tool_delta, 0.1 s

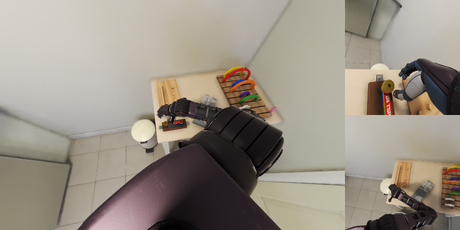R -46 581 292, 0 100 0, -84 0 54, 33, tips 11 16 104, 20 62 105, 6 62 106, -8 34 55, -18 33 50. Base. Head -40 62. Camera 629, 0 88 47, 100 0 0

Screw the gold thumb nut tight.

R507484500500500500501t502500500i500500500m500500500r500500500l500500499 B500500500
